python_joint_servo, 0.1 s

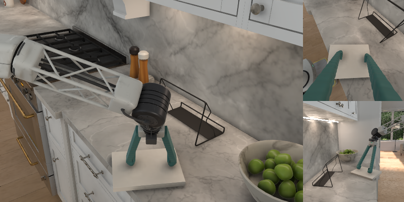R joints 36 2 110 33 72 78, 642 -157 46, 31 43 -85, 81 -58 0, 124. Torso joints 152. Camera 100 -921 797, 51 72 -48, 82 -57 1
arm.servo_j([0.628, 0.033, 1.912, 0.584, 1.259, 1.362])
arm.gripper.move(0.124)
torso.move(0.152)

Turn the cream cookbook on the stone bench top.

arm.servo_j([0.636, 0.058, 1.896, 0.577, 1.315, 1.256])
